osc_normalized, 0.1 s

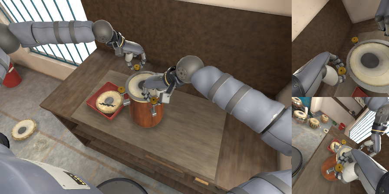R 469 -66 295, 0 -1 -100, 15 99 -1, 26, tips 15 26 125, 24 67 125, 7 68 126, -10 40 59, -22 41 52. L 610 81 295, 0 0 -100, -79 62 0, 25, tips 13 -26 124, 24 -66 125, 6 -66 125, -11 -42 56, -22 -42 51. Base. Camera 143 -209 789, 53 29 -80, 43 -90 -4

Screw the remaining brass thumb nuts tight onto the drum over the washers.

[-0.003, 0.003, 0.000, 0.010, 0.008, 0.258, 0.46, 0.000, 0.000, 0.000, 0.000, 0.000, 0.000, 0.000, 0.000, 0.000, 0.000, 0.000, 0.000, 0.000, 0.000, 0.000, -0.003, -0.002, 0.003, 0.005, -0.004, 0.257, 0.49, 0.000, 0.000, 0.000, 0.000, 0.000, 0.000, 0.000, 0.000, 0.000, 0.000, 0.000, 0.000, 0.000, 0.000, 0.000, 0.000, 0.000, 0.000]
